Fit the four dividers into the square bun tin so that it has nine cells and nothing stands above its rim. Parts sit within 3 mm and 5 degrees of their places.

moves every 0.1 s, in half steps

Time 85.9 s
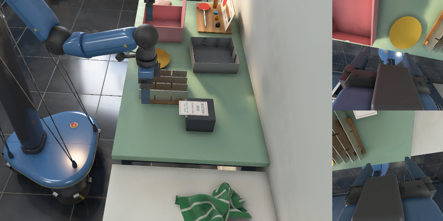C547 R491696453500600500498500400094e416659474 L491696586500600500498500400094e415661592

hold
B501500497
B505501488
R500500500 B510502477
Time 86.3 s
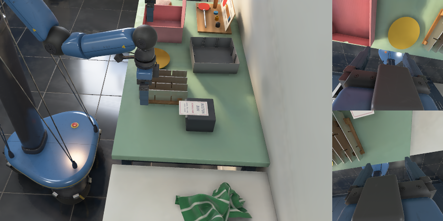C547 R490696451500600500497500400094e416659473 L492696584500600500497500400094e416661591

B514503465
B518503455
B523504446
B526505438
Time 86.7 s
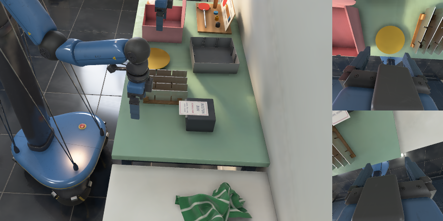C547 R485696435500600500484500401094e414659466 L504696566500600500484500401094e430661583

B528505431
B530504427
B531504425
B531505423
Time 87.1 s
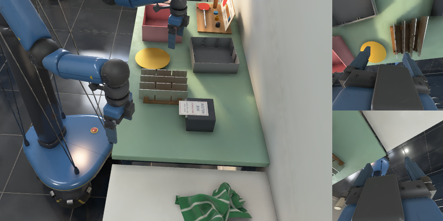C547 R469696406500600500460500408094e410659456 L521696529500600500460500409094e450661566

B531505424
L498498500 B530504426
B528504431
B526504437
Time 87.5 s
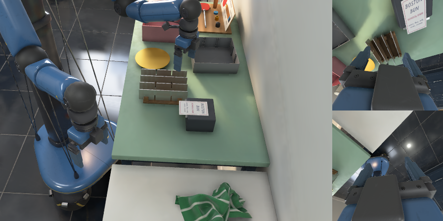C547 R450697385500600500441500420094e402659446 L527696492500600500440500420094e467661544

B523504444
B519503453
B514503463
B510502475
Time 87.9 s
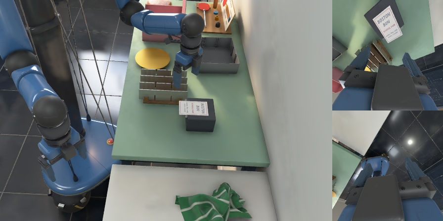C547 R436697374500600500430500428094e396659441 L527696470500600500430500428094e475661528

B505502486
hold
hold
hold
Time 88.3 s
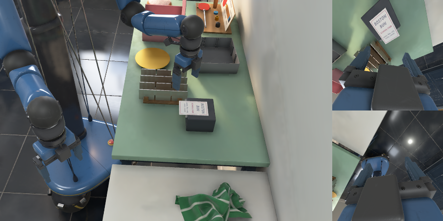C547 R434696373500600500429500429094e395659440 L527696468500600500429500429094e476661526

hold
hold
hold
L494506510500494500460
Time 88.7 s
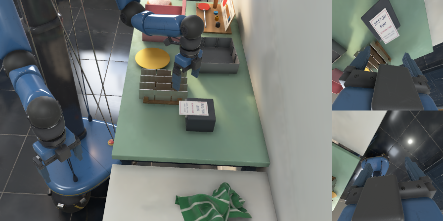C547 R434697373500600500429500429094e395659440 L527696469500600500430500429094e476661526

L485514525500486500460
L472524547500474500460
L461530566500462500500
L453536578500454500460
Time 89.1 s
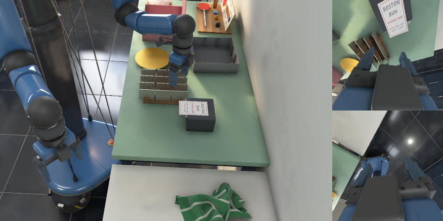C547 R434696373500600500429500429094e395659440 L520702480500600500448500415066e469666534

L450538582500452500460
L450538580500452500469
L451538576500452500500
L459534568500458502500
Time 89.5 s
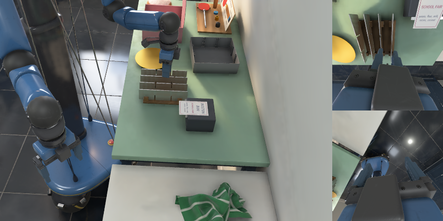C547 R434696373500600500429500429094e395659440 L509711497500600499482500402028e455671550

L466526554500468502500
L478516537502480500500
L487510523502488500500
L494506508500494500500
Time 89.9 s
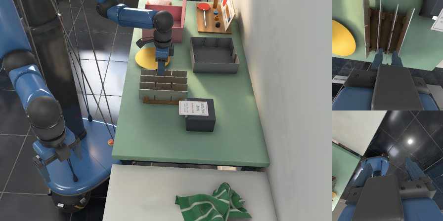C547 R434696373500600500429500429094e395659440 L505714504500600500496500400028e447672557

L498502502
hold
hold
L504508498500500500489
L510518494
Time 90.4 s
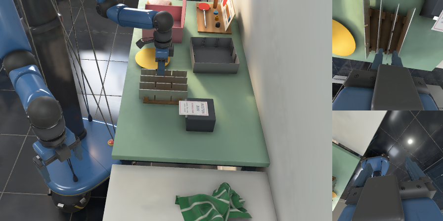C547 R434696373500600500429500429094e395659440 L505714504500600500496500400028e447672558

L514530491
L516540491
L512548493502500500500
L508552496
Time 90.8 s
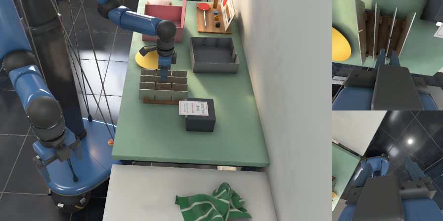C547 R434696373500600500429500429094e395659440 L508724503500600501497500400017e449672556

L504550498
L500546500
L500534502
L500522502
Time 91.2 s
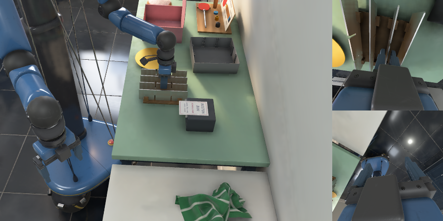C547 R434696373500600500429500429094e395659440 L508734502500600501497501400017e449672556

L500510500
hold
hold
L500498500500500500483
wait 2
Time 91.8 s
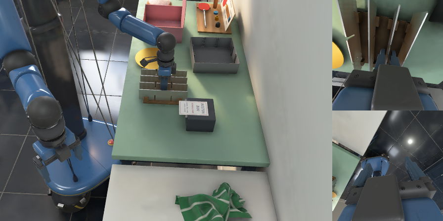C547 R434696373500600500429500429094e395659440 L508735502500600501497501400017e449672556

hold
hold
hold
hold
hold
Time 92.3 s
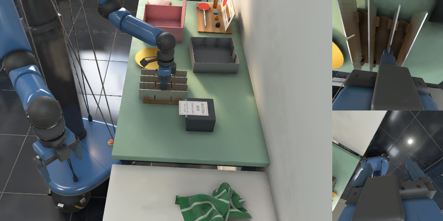C547 R434696373500600500429500429094e395659440 L508735502500600501497501400002e449672556

L500486500
L500470500
L500448500
L500428502
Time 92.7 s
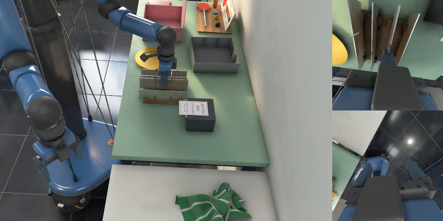C547 R434696373500600500429500429094e395659440 L508726502500600501497501400002e449672556

L504428508500504500500
L513442515500510500500
L530466535500524502500
L547486556500538502500
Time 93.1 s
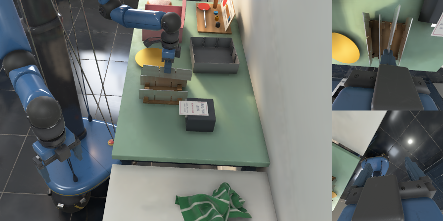C547 R434696373500600500429500429094e395659440 L513716508499600500483500401002e450672555

L561498573500548502500
L570502583502556502500
L574500589502560502500
L574500591502560502500
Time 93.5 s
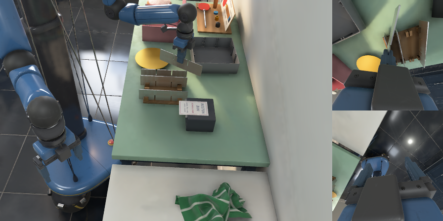C547 R434696373500600500429500429094e395659440 L526716524498600501449499414002e455672554

L574500589502560500500
L574500589502560500500
L576500591504560500500
L576500591504560500500
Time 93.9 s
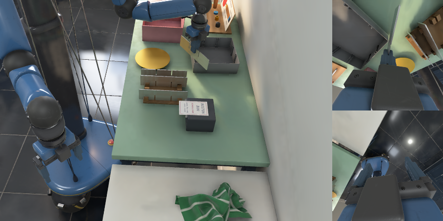C547 R434696373500600500429500429094e395659440 L545716546498600503413499451002e466670554

L574500587502558500500
L570502583502556500500
L561504573504548500500
L549506558504540498500
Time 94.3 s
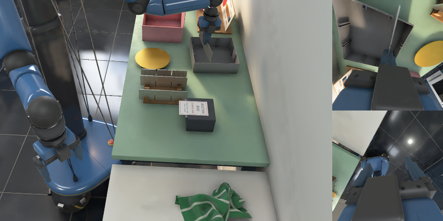C547 R434696373500600500429500429094e395659440 L559717563499600505401499487002e479666558

L534508539502528498500
L521506523502516500500
hold
L502498502
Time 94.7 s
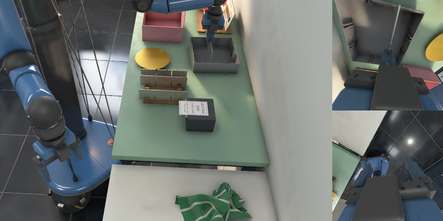C547 R434696373500600500429500429094e395659440 L563718568499600506400499498002e483665559

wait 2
L500500500
L498504500498500498500
L496506498
L496508498
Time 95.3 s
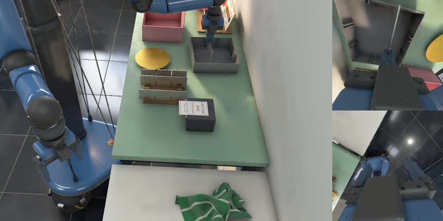C547 R434696373500600500429500429094e395659440 L562719567500600506400500498002e482665559

L498508498
L500508496
L500508494
L500508498498500500500
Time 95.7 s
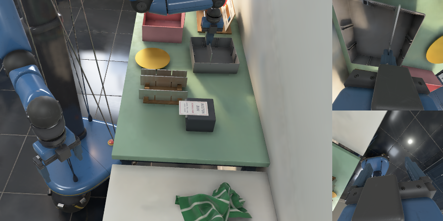C547 R434696373500600500429500429094e395659440 L562721567500600506400500498002e482665559

L500508500494500500500
L500508502492500500500
L500508502492500498500
L500508502
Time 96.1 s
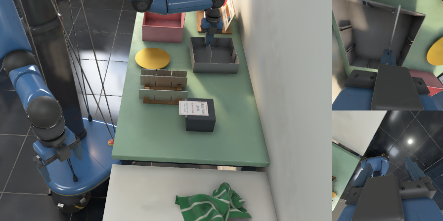C547 R434696373500600500429500429094e395659440 L562723567500600500400500498002e482665560

L500508502
L500506502
hold
hold
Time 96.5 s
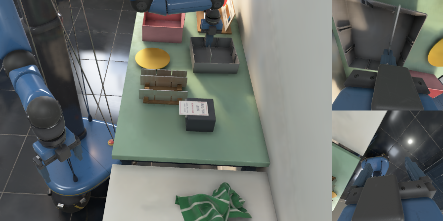C547 R434696373500600500429500429094e395659440 L562724567500600500400500498002e482665560

hold
hold
hold
L500498502
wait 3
L500510500
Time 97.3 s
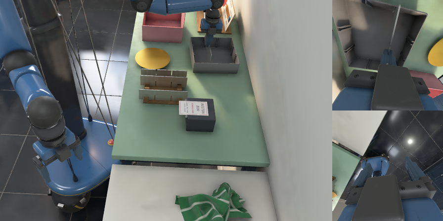C547 R434696373500600500429500429094e395659440 L562724567500600500400500498002e482665560

L500524500
L500534500
L500538500
L500534500
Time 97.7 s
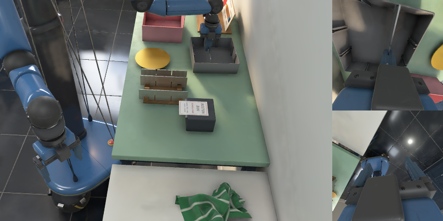C547 R434696373500600500429500429094e395659440 L562731567500600500400500498002e483665560

L498528500
L498518500500500500500
L500510500
hold
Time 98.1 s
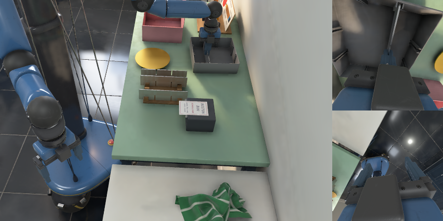C547 R434696373500600500429500429094e395659440 L562736567500600500400500498002e483665560

L500500500500500500515
hold
hold
hold
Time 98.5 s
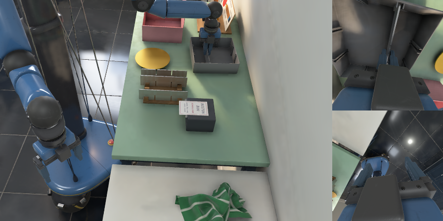C547 R434696373500600500429500429094e395659440 L562736567500600500400500498011e483665560

hold
hold
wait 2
L500486500500500500511
L500470500
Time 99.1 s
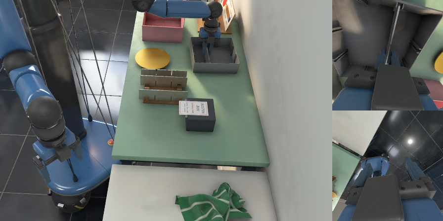C547 R434696373500600500429500429094e395659440 L562735567500600500400500498017e483665560

L498448498500498500500
L492432492500492500500
L475438475500480500500
L456456456500464502500
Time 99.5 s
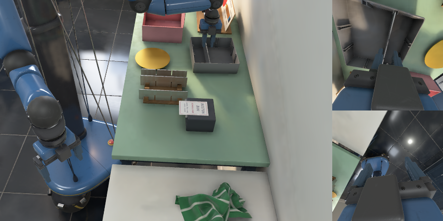C547 R434696373500600500429500429094e395659440 L560722565501600500400501490028e480666559

L433476437500446502500
L417492426500432502500
L407500424500428500500
L403500428500426500500
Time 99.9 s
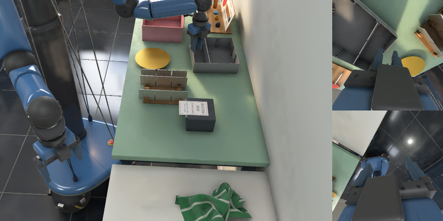C547 R434696373500600500429500429094e395659440 L543719550500600501416501446028e464670556

L399500432498426502500
L397502435498426502500
L399502438500426500500
L403502440500430500500
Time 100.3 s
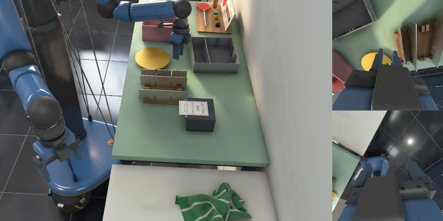C547 R434696373500600500429500429094e395659440 L524719537500600500451500413028e445672558

L418502450498440502500
L434502461498452502500
L457502472498468502500
L475502483498480500500
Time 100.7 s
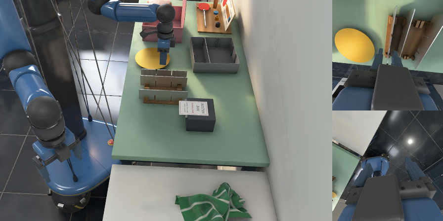C547 R434696373500600500429500429094e395659440 L507719526500600500492500400028e437671563

L490502492500490500500
hold
hold
hold
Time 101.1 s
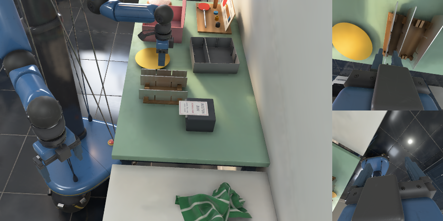C547 R434696373500600500429500429094e395659440 L505719525500600500497500400028e436671564

L506512500498500500489
L512526497
L514538497
L514546499
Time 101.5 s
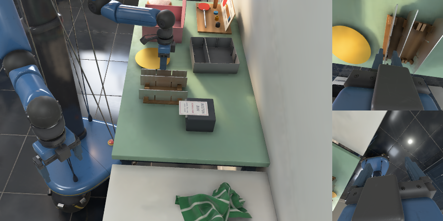C547 R434696373500600500429500429094e395659440 L508726525500600499497499400019e437671563

L510546500
L504540500
L500530500
L500518500
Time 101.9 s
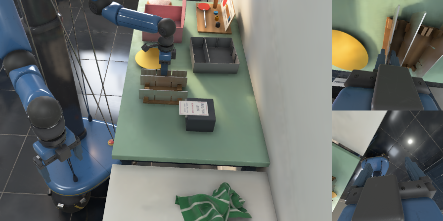C547 R434696373500600500429500429094e395659440 L509733525500600499497499400017e438671562

L500508500
L500502500
hold
L498500500500500500483
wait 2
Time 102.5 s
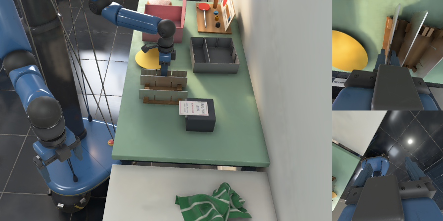C547 R434696373500600500429500429094e395659440 L509735525500600499497499400017e438671562

hold
hold
hold
hold
hold
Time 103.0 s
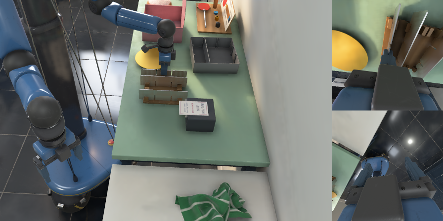C547 R434696373500600500429500429094e395659440 L509735525500600499497499400002e438671562

L500486502
L500470502
L500446500
L502428500500502500500
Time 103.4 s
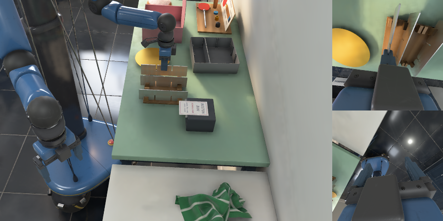C547 R434696373500600500429500429094e395659440 L509726525500600499497499400002e438671562

L508430504500506500500
L516444509500510502500
L539466522502522502500
L562486537502538502500
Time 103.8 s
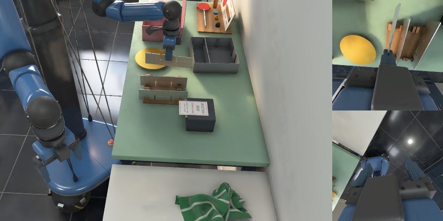C547 R434696373500600500429500429094e395659440 L513716527499600500487500401002e442672560

L580498548500550502500
L593500554500556502500
L599500558502558502500
L599500560502560500500
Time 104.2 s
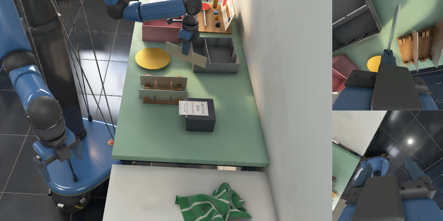C547 R434696373500600500429500429094e395659440 L535716541497600501444499417002e457671555

L597500560502560500500
L597498558502560500500
L599498558502560500500
L599500558504560500500
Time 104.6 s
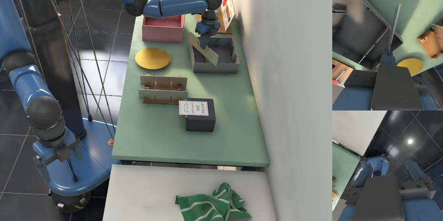C547 R434696373500600500429500429094e395659440 L556716554497600503413499450002e476667556

L597500558504558498500
L593500554502556498500
L578504547502550500500
L564506537502540498500
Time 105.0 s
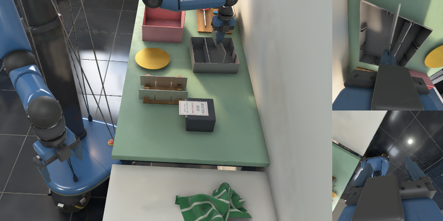C547 R434696373500600500429500429094e395659440 L575717565498600505401499488002e494659559

L543504524502526498500
L525502513502516498500
L510502506
L502500502
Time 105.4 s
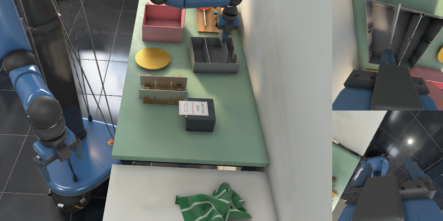C547 R434696373500600500429500429094e395659440 L580718568500600506400500498002e500655560

hold
hold
hold
L500504500
L498508500
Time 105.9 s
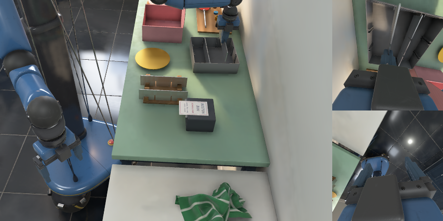C547 R434696373500600500429500429094e395659440 L580718568500600506400500498002e500655560

L498508500
L500510500
L500508496
L500506494498500500500
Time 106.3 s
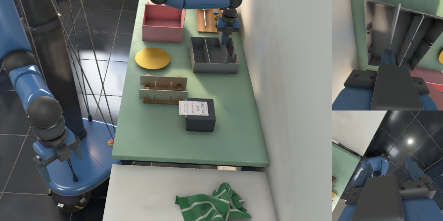C547 R434696373500600500429500429094e395659440 L580720567500600506400500498002e500655560

L500506496496500500500
L500508500492500500500
L500508502492500500500
L500508502492500500500
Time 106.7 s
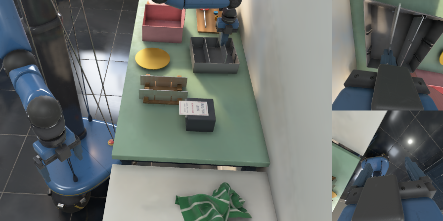C547 R434696373500600500429500429094e395659440 L580722567499600502400499498002e501655561

L500510502
L500510500
hold
L500500500
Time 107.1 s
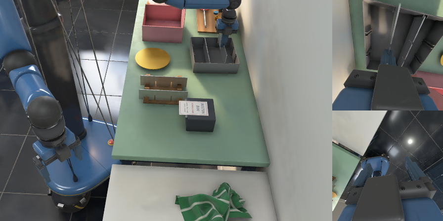C547 R434696373500600500429500429094e395659440 L580724568499600500400499498002e501654562

L500500500500500498500
hold
hold
L500510500
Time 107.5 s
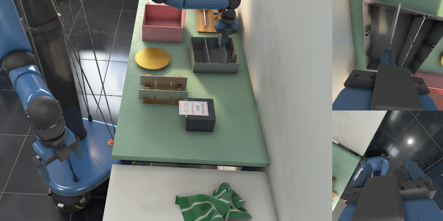C547 R434696373500600500429500429094e395659440 L580724568500600500400500498002e501655562

L500524500
L500534500
L500538502
L500534502
